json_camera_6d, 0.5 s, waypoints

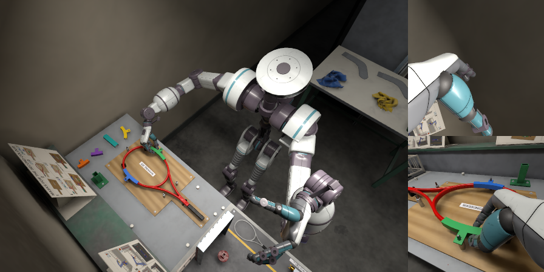R -339 93 1787, 42 75 50, -59 65 -48, 8, tips 23 38 153, 24 78 155, 9 56 79. L 136 240 680, -98 -9 -18, 4 -96 28, 119, tips 21 14 152, 30 -130 154, 6 -130 154. Base. Camera 1596, 5 -56 -83
{"right": {"position": [-0.339, 0.093, 1.787], "rotation": [0.688, 0.093, -0.719, -0.590, 0.650, -0.480], "gripper": 0.008, "thumb": [0.023, 0.038, 0.153], "index": [0.024, 0.078, 0.155], "middle": [0.009, 0.056, 0.079]}, "left": {"position": [0.136, 0.240, 0.680], "rotation": [0.201, -0.266, -0.943, 0.035, -0.960, 0.278], "gripper": 0.119, "thumb": [0.021, 0.014, 0.152], "index": [0.030, -0.130, 0.154], "middle": [0.006, -0.130, 0.154]}, "base": [0.000, 0.000, 0.000]}

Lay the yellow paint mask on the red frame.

{"right": {"position": [-0.364, 0.050, 1.758], "rotation": [0.712, 0.172, -0.681, -0.609, 0.634, -0.476], "gripper": 0.021, "thumb": [0.022, 0.030, 0.153], "index": [0.022, 0.087, 0.155], "middle": [0.009, 0.053, 0.088]}, "left": {"position": [0.136, 0.240, 0.680], "rotation": [0.201, -0.266, -0.943, 0.035, -0.960, 0.278], "gripper": 0.119, "thumb": [0.021, 0.013, 0.152], "index": [0.030, -0.130, 0.154], "middle": [0.006, -0.130, 0.154]}, "base": [0.000, 0.000, 0.000]}
